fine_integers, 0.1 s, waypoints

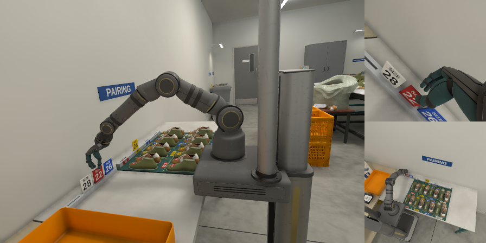R 649 98 94, 0 0 -100, 100 -1 0, 19, tips 13 24 105, 18 55 106, 4 55 105. Base. Camera 31 733 464, 27 -93 -24, -96 -26 -9
64888,9841,9376,-22247,-22130,-29,1884,1262,2369,10460,1786,5538,10564,361,5489,10515,0,0,0

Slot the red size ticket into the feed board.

64943,9792,6807,-22251,-22130,130,1969,1256,2382,10460,1786,5544,10486,361,5482,10518,13,-45,0
